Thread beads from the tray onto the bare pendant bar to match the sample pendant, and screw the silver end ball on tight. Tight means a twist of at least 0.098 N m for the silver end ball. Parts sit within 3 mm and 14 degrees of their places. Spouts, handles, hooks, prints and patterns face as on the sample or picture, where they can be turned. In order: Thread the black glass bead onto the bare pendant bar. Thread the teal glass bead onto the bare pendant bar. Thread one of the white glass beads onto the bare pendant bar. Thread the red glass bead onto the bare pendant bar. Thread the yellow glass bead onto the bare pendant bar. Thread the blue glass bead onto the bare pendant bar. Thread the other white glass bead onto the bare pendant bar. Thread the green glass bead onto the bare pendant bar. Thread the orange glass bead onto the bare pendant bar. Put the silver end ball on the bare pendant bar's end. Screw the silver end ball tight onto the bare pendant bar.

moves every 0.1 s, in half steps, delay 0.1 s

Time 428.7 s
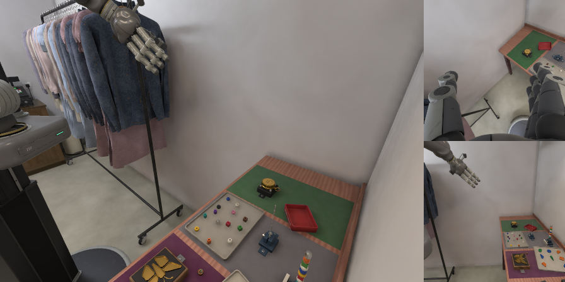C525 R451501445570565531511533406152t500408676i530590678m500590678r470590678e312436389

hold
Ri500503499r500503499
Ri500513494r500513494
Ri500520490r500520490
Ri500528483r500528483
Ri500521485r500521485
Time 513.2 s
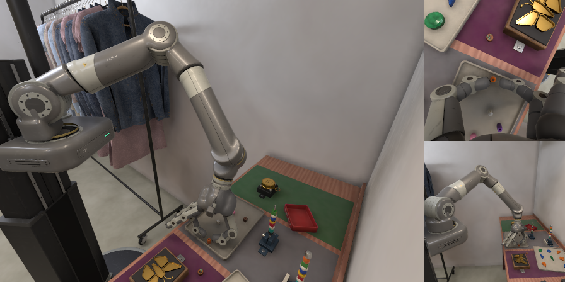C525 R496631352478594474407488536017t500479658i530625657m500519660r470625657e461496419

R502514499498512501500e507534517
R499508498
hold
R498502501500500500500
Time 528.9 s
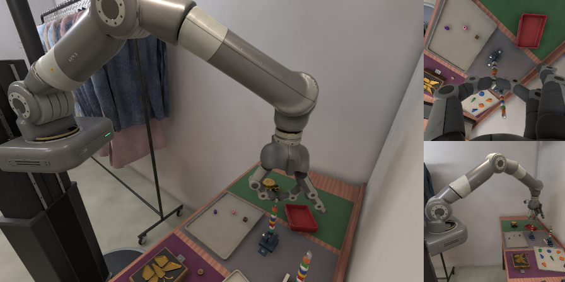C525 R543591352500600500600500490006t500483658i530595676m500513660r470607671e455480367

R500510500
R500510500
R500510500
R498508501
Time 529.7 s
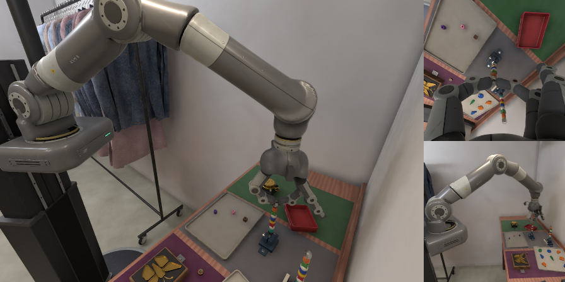C525 R543594352500600500600500490006t500483658i530595676m500513660r470607671e456481367

R501500502500530500500m500491495
R501502502500560500500
R500502500500590500500i500499500e507502517
R500502500500604500500
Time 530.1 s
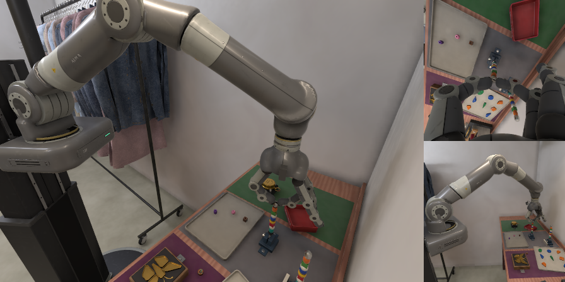C525 R543594352500600500590500457006t500483658i530595676m500513660r470603673e456481369

R500502500500598500500t500504498m500493496r500504498
R500502500500560500500t500501499i500501500m500498499r500502499
Rt500499500m500501500r500499500
Rt500498500m500502500r500498501
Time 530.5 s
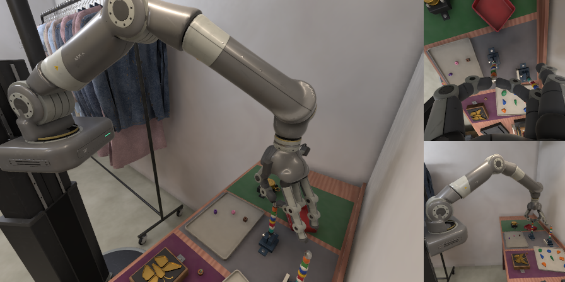C525 R543594352500600500552500415006t500483658i530595676m500513660r470605672e457481373

Rt500496500m500504500
Rt500495500m500505500
R500498500500498500500t500495500i500514492m500506500r500511493
Rt500497500i500520488r500514491
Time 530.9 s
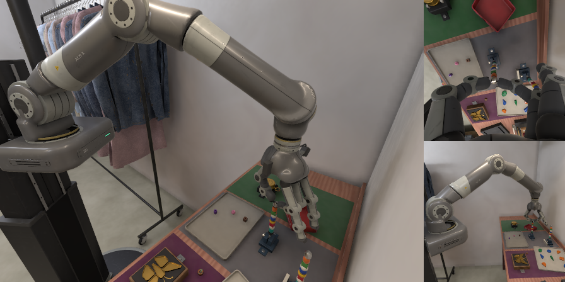C525 R543595352500600500553500415016t500479658i530598675m500518660r470605672e457481374

Ri500520487
R500500500500494500500i500515489r500507495
R500502500500458500500i500511492r500505496
R500502500500422500500r500505496
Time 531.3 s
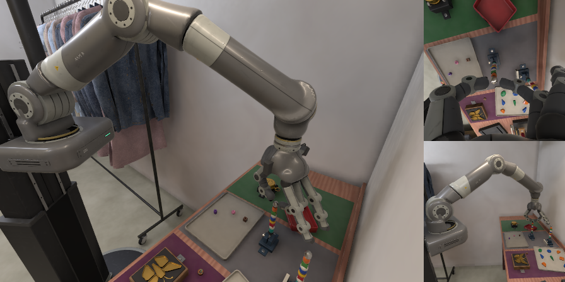C525 R543595352500600500564500424020t500477658i530621660m500520660r470617663e457481372

R500502500500406500500i500504497r500507494
R500502500500404500500
R500502500500406500500r500504496
R500500500500406500500
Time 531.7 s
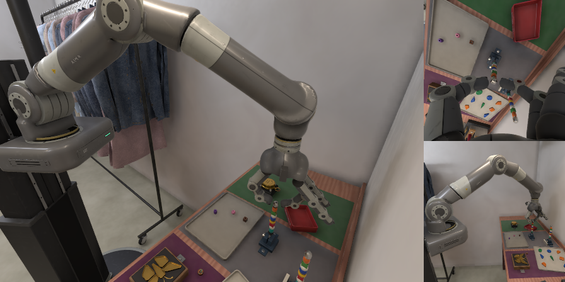C525 R543595352500600500597500478020t500477658i530624657m500520660r470623658e456482368

R500500500500404500500r500502498
R500502500500404500500r500504496
R500502500500406500500
R500502500500406500500
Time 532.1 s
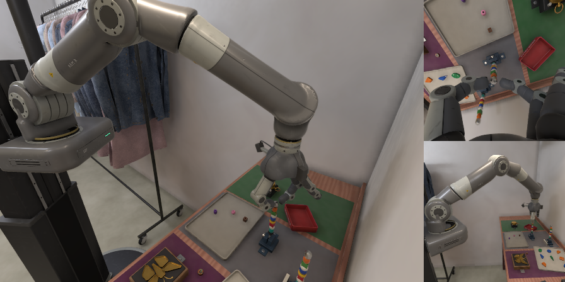C525 R543595352500600500582500557020t500477658i530624657m500520660r470622659e455483362

R498502501500404500500
R498502501500406500500
R500502500500406500500
R500502500500406500500
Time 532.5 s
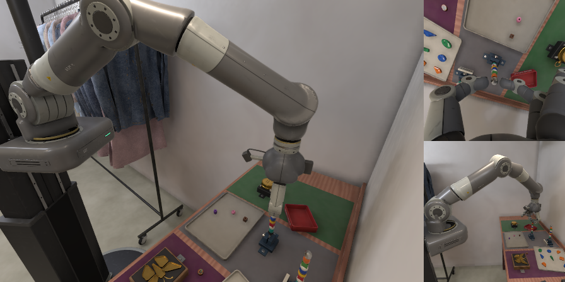C525 R543596352500600500521500598020t500477658i530624657m500520660r470622660e454484357

R500500500500406500500
R499500502500404500500
R498502501500404500500
R498502501500410500500t500504500m500495500r500503497e496510476
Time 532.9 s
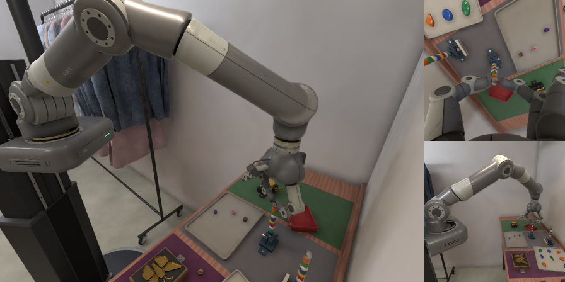C525 R543596352500600500449500586020t500477658i530624657m500520660r470622660e453486353

R499502498500434500500t500505500
R498502501500460500500t500505500m500495500
R498500501500482500500t500504500m500495500
R500500500500504500500t500499500m500495500
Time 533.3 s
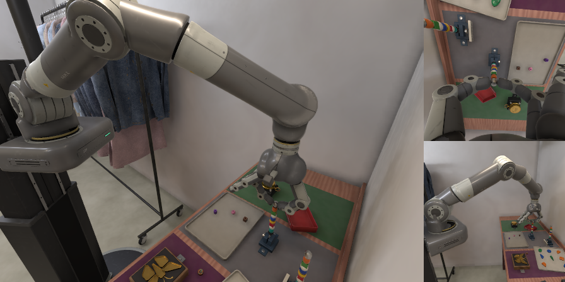C525 R543596352500600500422500563011t500481658i530624657m500515661r470621660e452487350

R501500502500544500500t500501499m500497498r500503497
R501500502500580500500t500504497i500497503m500492495r500500499
R501500502500596500500t500508495i500493506m500487491r500496503
R502500499500600500500t500509495i500491508m500486492r500494505
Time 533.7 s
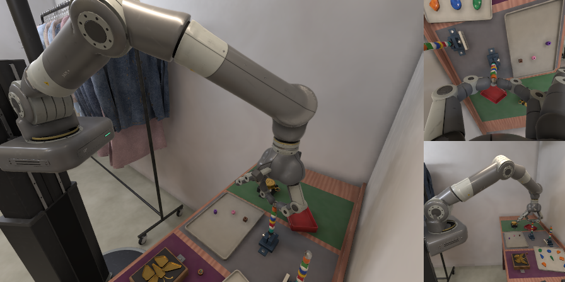C525 R543597352500600500463500593009t500481657i530622660m500513659r470617664e453486353

R502500499500600500500t500510495i500492506m500486492r500495504
R502498499500600500500t500509496i500492506m500486493r500496503
R502498499500600500500i500494505r500496502
R502500499500598500500r500497502
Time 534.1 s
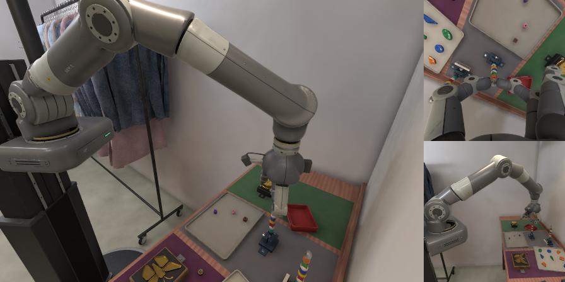C525 R543597352500600500540500592008t500482657i530609670m500513660r470610669e454484358

R500500500500598500500
R500500500500600500500i500498501r500495503
R502500499500600500500i500496502r500496502e505498517
R502500499500598500500i500495503r500497502
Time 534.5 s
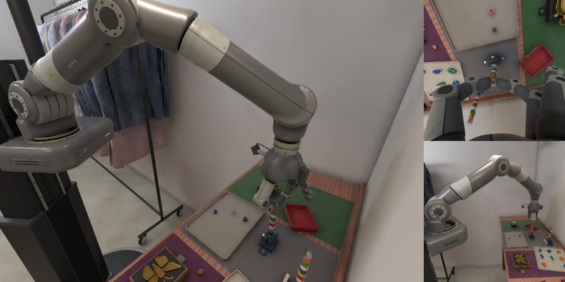C525 R543597352500600500593500538008t500482657i530606671m500513660r470605672e456483363

R499500498500598500500i500495503m500486492r500496502
R499500498500600500500i500495503
R499500498500600500500
R499500498500598500500i500498501r500497501
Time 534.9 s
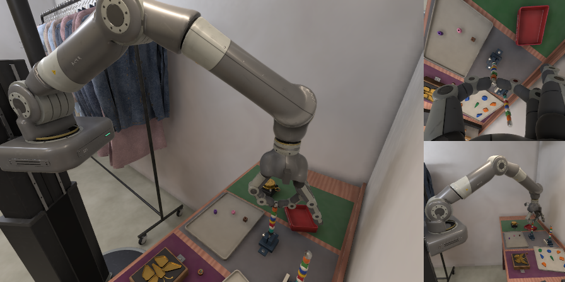C525 R543597352500600500592500462008t500482657i530601674m500513660r470601674e457482369

R499500498500598500500
R499500498500592500500t500506497m500489494
R500500500500554500500t500502499m500496498r500501500
R500500500500508500500t500499500m500501500r500502499
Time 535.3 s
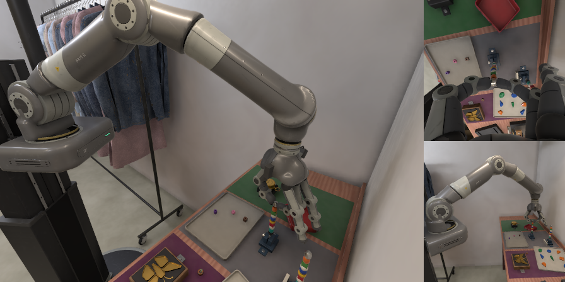C525 R543597352500600500553500415009t500482657i530600675m500514660r470599674e458483374

R500500500500456500500t500498500m500502500
R500500500500418500500t500497500m500503500
R500500500500402500500t500496500m500504500
R500500500500400500500t500496500i500512492m500505500r500512493
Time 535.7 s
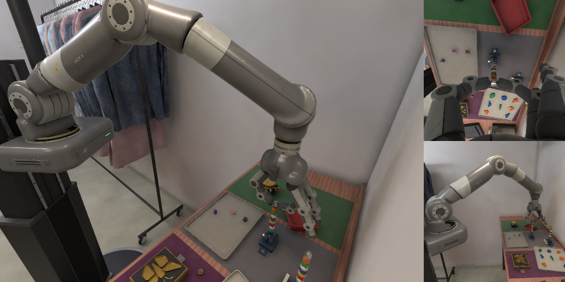C525 R543597352500600500588500453015t500479658i530600674m500517660r470601674e457482370

R501500502500402500500i500518488r500516490
R501500502500402500500t500499500i500519487m500502500r500516489
R498500501500400500500i500513490r500513490
R498500501500400500500t500501501i500507494r500509493
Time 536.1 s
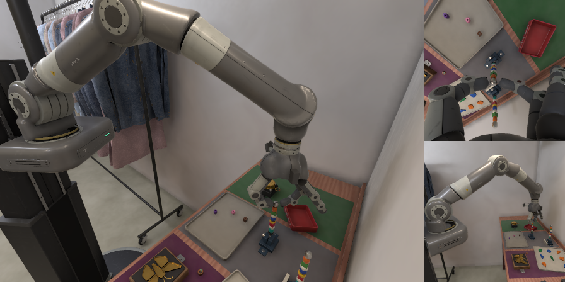C525 R543597352500600500598500519021t500476657i530619662m500521660r470617664e456483366

R499500502500402500500i500503497
R499500502500402500500t500501500i500505496r500502498
R500500500500402500500r500501499
R499500498500402500500
